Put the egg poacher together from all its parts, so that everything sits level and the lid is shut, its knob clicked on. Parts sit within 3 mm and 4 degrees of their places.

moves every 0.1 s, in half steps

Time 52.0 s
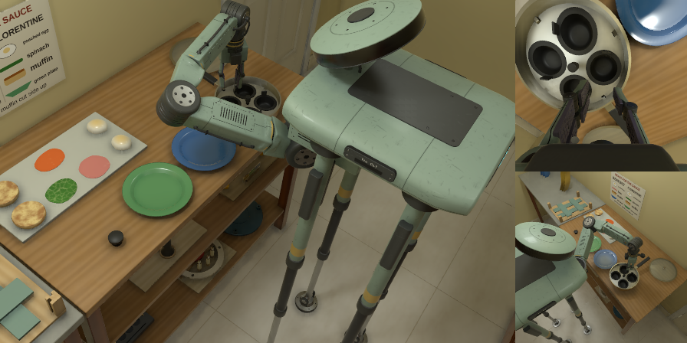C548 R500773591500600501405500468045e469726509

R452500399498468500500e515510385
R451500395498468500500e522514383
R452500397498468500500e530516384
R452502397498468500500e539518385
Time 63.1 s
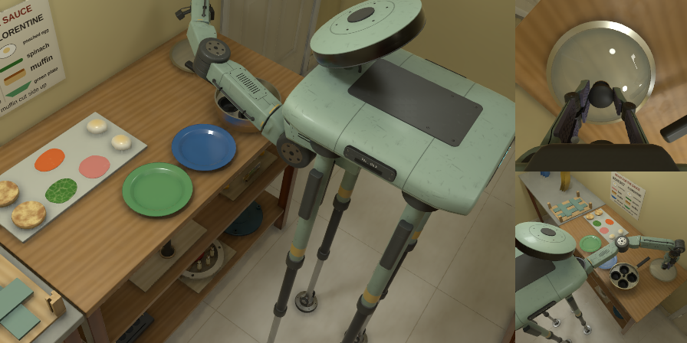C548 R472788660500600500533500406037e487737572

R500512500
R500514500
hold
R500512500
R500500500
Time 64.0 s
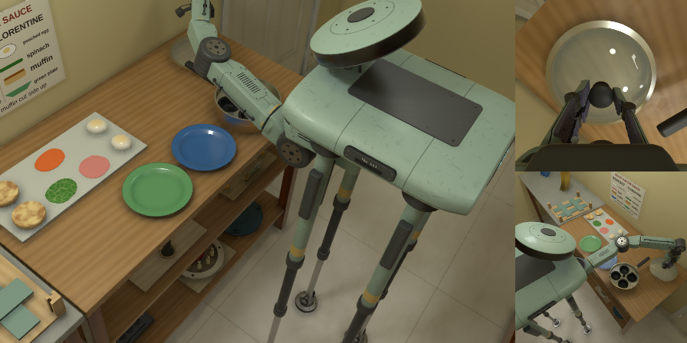C548 R472785660500600500533500406037e488737572

R500490500e504488498
R500494500
hold
hold
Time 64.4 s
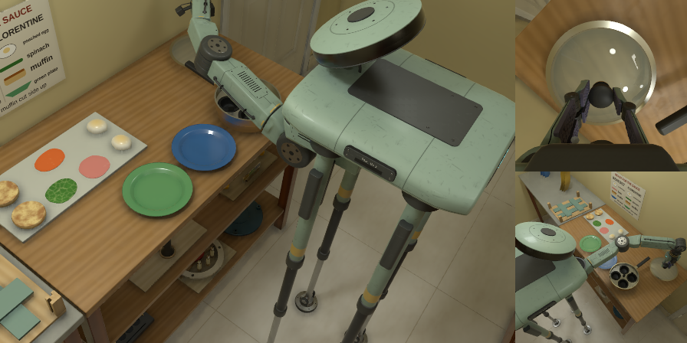C548 R473784660500600500533500406037e488735572

hold
R500470500
R500440498
R503412494
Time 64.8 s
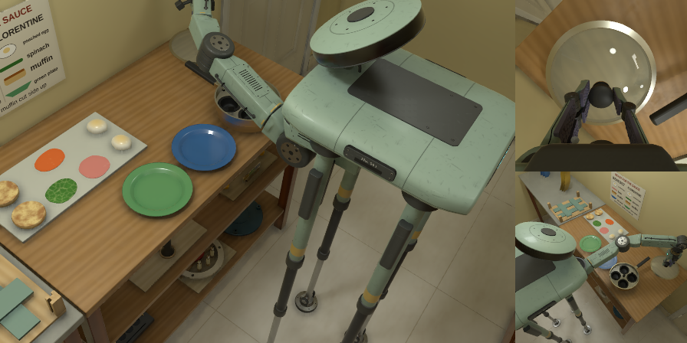C548 R472776660500600500533500406037e490733573

R510408485
R529434458e484454452
R546468430500500502500
R556492409
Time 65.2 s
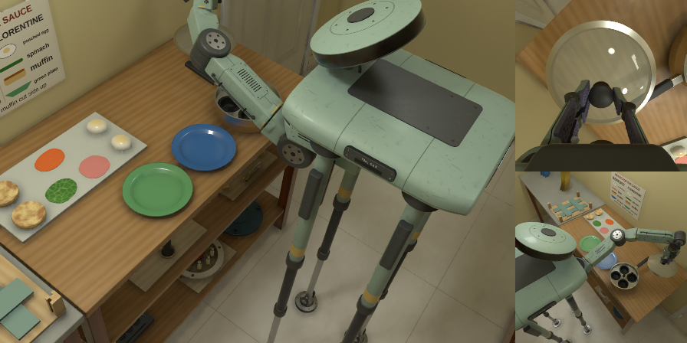C548 R479765649498600501533501406037e486724564

R559496406e454474401
R560500408
R561500406e464504420
R561500406
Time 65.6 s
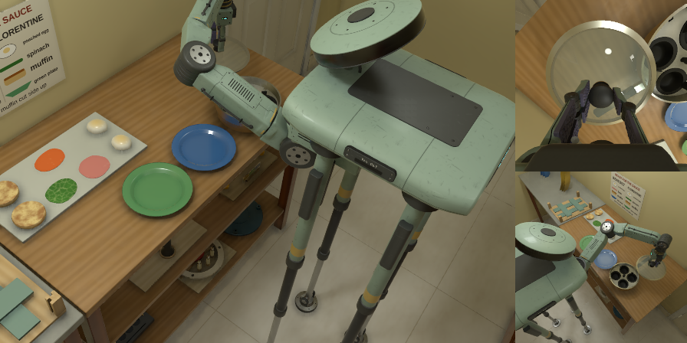C548 R492765630498600501533502406037e477721544

R558500409
R560498408
R556498413e490492433
R549500424e495490440
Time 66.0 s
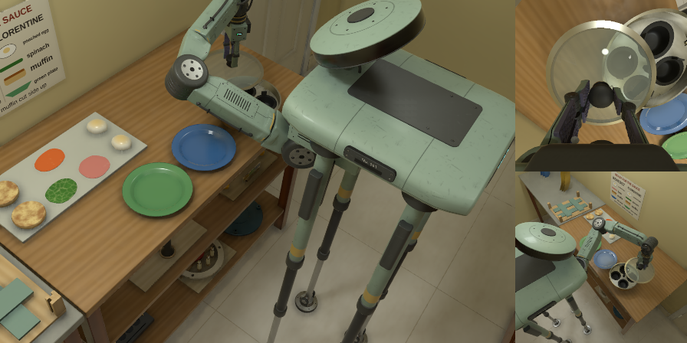C548 R502765613498600501533501406037e473721529

R541500437e497494454
R531500454e496498466
R521498469500500498500e497500478
R512498484e499500488
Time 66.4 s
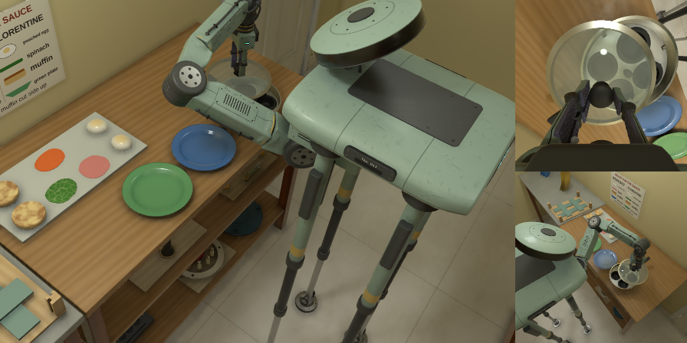C548 R509765602499600501533501406037e472720521

Re500500496
hold
hold
R500498498
hold
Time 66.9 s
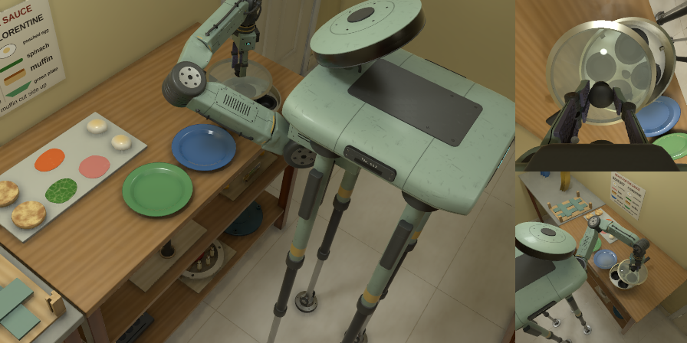C548 R509765601499600500533501406037e472720520

hold
hold
R516498478
R531500456
R538502443500500498500e501496462
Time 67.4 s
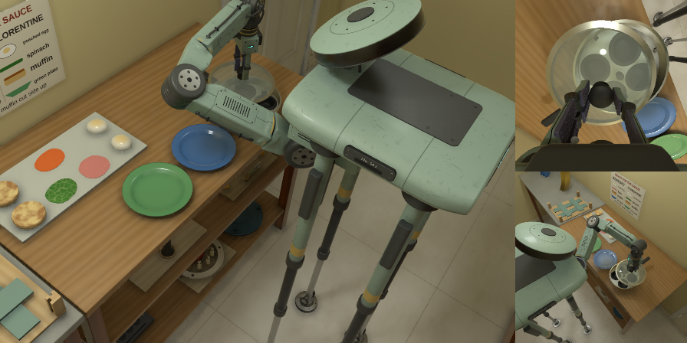C548 R512766597499600501533501406037e472720517

R534504448e502496464
R524516463
R512528482
R504528496
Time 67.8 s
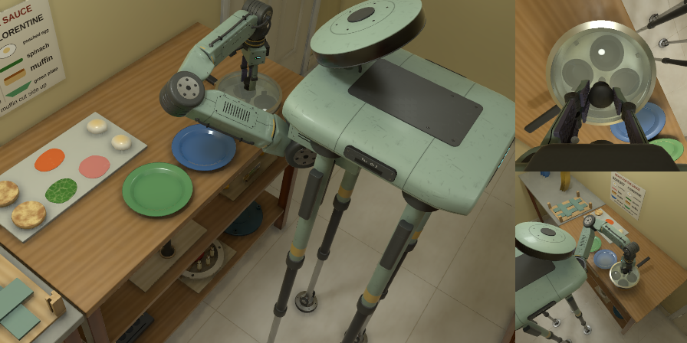C548 R517769589500600500533500406037e471721512

R500522500
R500512500
R500508500500500500520
hold
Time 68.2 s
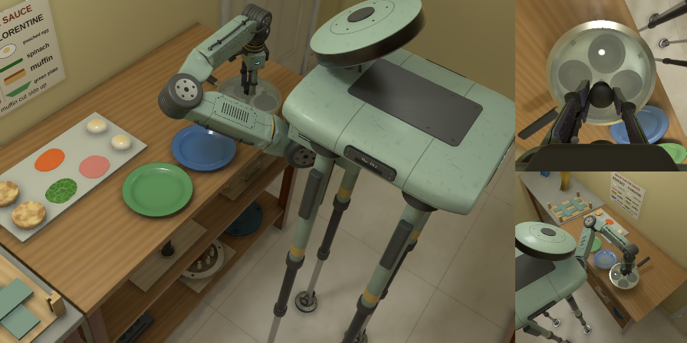C548 R517773589500600500533500406038e471723512

R500500500
hold
hold
hold
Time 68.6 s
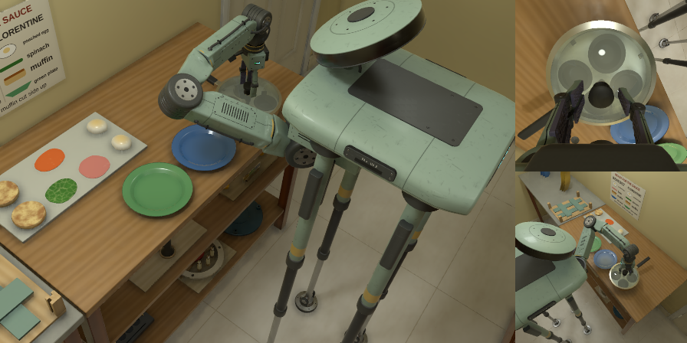C548 R517773589500600500533500406057e471723512

hold
hold
R500478500
R498452498e512478497
R492428497e515470492
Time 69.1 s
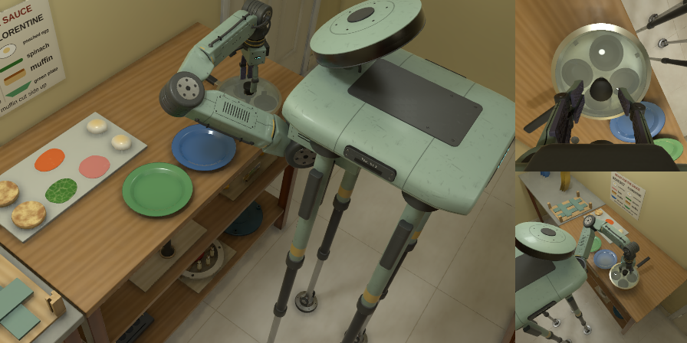C548 R517767589500600500533500406057e472721512

R481418492e515472488
R469418490e510480485
R460428487e508486483
R462442486
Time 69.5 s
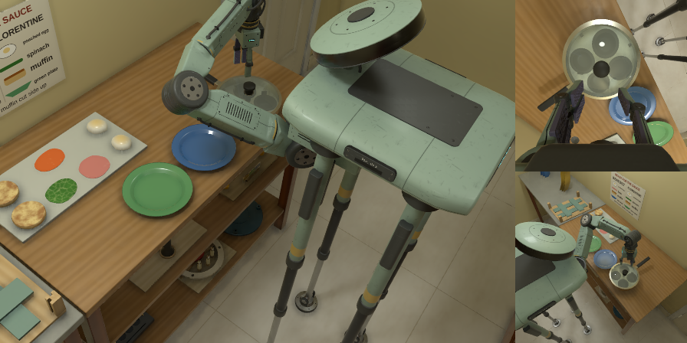C548 R512752587501600501533500406057e474716508

R466452488
R477466491
R485478494
R492488497
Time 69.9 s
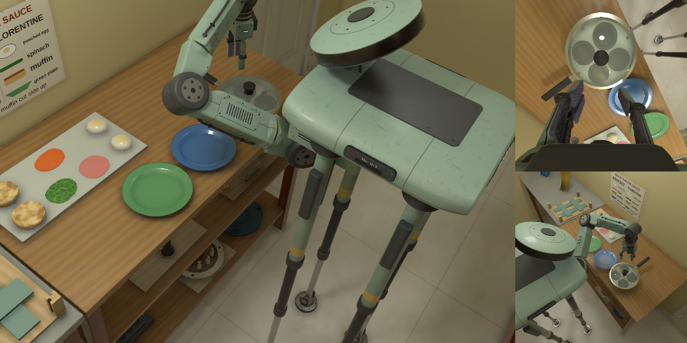C548 R506744585501600500533500406057e474716507

hold
hold
R500500500
hold
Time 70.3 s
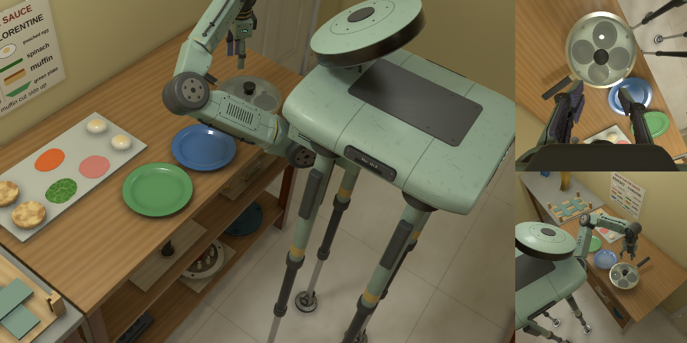C548 R506743585500600500533500406057e475715507

hold
hold
hold
hold
